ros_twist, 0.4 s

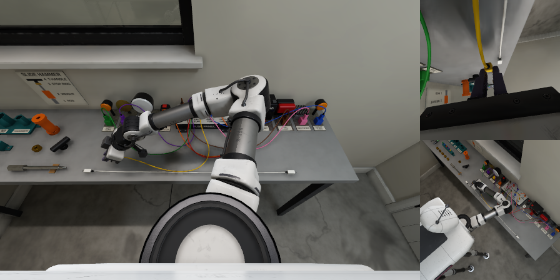R 569 396 869, -5 72 -69, -100 -8 -2, 13. Base. Head 0 55. Camera 242 0 1443, 57 0 -82, 0 -100 0

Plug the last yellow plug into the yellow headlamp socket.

twist: {linear: {x: 0.122, y: -0.041, z: 0.120}, angular: {x: -0.86, y: -0.18, z: 0.55}}
gripper: {position: 0.000}
cmd_vel: {linear: {x: 0.000, y: 0.000}, angular: {z: 0.000}}
head: {pan: 0.00, tilt: 0.00}
